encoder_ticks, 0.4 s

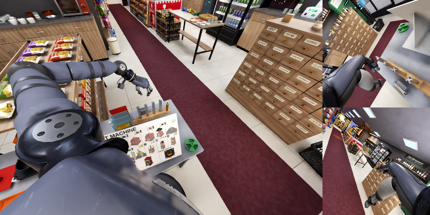R joints -2 54 41 126 85 -67 -8, 459 -370 476, 52 24 -82, 74 35 57, 96, tips 15 -12 123, 21 106 124, 4 106 125, -13 107 122, -28 104 102. L joints 75 88 -94 99 116 -43 -63, 461 435 226, 10 8 -99, -57 82 0, 28, tips 15 -25 124, 23 -68 126, 6 -68 125, -10 -40 66, -21 -40 59. Torso joints 792. Base. Head 36 52. Camera 110 44 736, 50 36 -79, 58 -81 0
2028,2659,2509,3479,3015,1281,1957,96,15,-12,123,21,106,124,4,106,125,-13,107,122,-28,104,102,2905,3044,976,3170,3369,1558,1335,28,15,-25,124,23,-68,126,6,-68,125,-10,-40,66,-21,-40,59,792,0,0,2048,2455,2641

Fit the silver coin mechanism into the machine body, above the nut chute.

2028,2659,2509,3479,3015,1281,1957,96,15,-12,123,21,106,124,4,106,125,-13,107,122,-28,104,102,2884,2944,1006,2949,3525,1270,921,28,15,-25,124,23,-68,125,6,-69,125,-10,-41,65,-21,-40,60,792,0,0,2048,2455,2641
